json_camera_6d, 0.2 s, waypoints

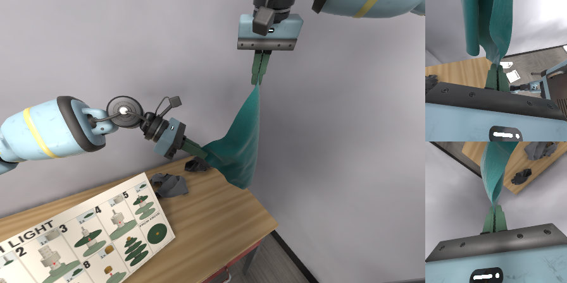R 112 -160 360, 4 60 80, -99 -11 13, 2. L -29 33 403, 81 47 35, 3 56 -83, 2. Base. Head -6 34. Camera 1454, 0 -82 -57
{"right": {"position": [0.112, -0.160, 0.360], "rotation": [-0.166, 0.791, -0.589, -0.985, -0.107, 0.133], "gripper": 0.002}, "left": {"position": [-0.029, 0.033, 0.403], "rotation": [0.585, -0.683, -0.437, 0.031, 0.557, -0.830], "gripper": 0.002}, "base": [0.000, 0.000, 0.000], "head": [-0.099, 0.601]}

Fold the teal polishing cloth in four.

{"right": {"position": [0.118, -0.151, 0.372], "rotation": [-0.274, 0.762, -0.587, -0.959, -0.176, 0.220], "gripper": 0.000}, "left": {"position": [-0.037, 0.032, 0.408], "rotation": [0.640, -0.653, -0.405, 0.062, 0.569, -0.820], "gripper": 0.000}, "base": [0.000, 0.000, 0.000], "head": [-0.098, 0.601]}
